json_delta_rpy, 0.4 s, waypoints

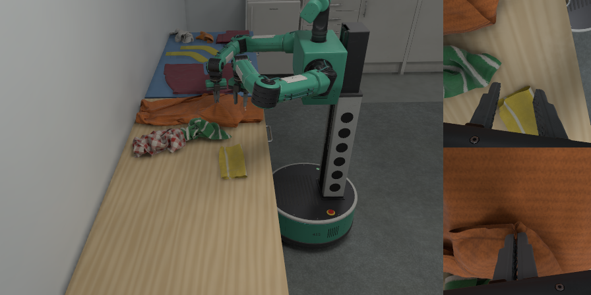R 571 -60 881, 0 1 -100, -99 -17 0, 3. L 442 169 984, 1 0 -100, -87 50 -1, 41. Base. Camera 474 1891 1896, 3 -82 -57, -100 -2 -3

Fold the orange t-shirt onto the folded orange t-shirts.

{"right": {"position": {"x": 2.3, "y": -14.0, "z": 2.0}, "rotation": {"roll": -0.1, "pitch": 0.0, "yaw": 1.4}, "grip": 0.01}, "left": {"position": {"x": -0.4, "y": -0.5, "z": -0.1}, "rotation": {"roll": -0.3, "pitch": -0.1, "yaw": -0.5}}, "base": {"forward": -0.4, "left": -0.5, "turn_left": 0.0}}
